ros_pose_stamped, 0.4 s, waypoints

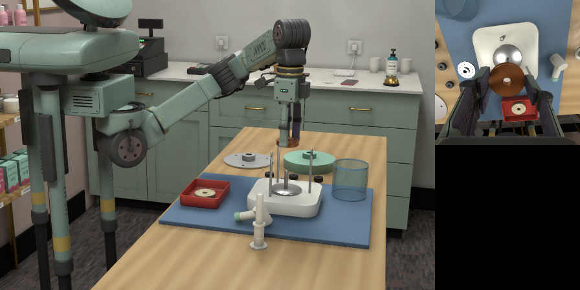R 681 -42 188, 0 1 -100, -12 -99 -1, 51. Base. Camera 879 -1408 564, -25 93 -28, 96 26 0
pose: {position: {x: 0.6812, y: -0.0425, z: 0.1878}, orientation: {x: -0.998, y: 0.062, z: 0.002, w: 0.005}}
gripper: {position: 0.0515}
base: {forward: 0.0000, left: 0.0000, turn_left: 0.000}

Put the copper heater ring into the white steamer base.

pose: {position: {x: 0.6816, y: -0.0414, z: 0.1321}, orientation: {x: -0.998, y: 0.062, z: 0.002, w: 0.005}}
gripper: {position: 0.0395}
base: {forward: -0.0003, left: 0.0000, turn_left: 0.000}
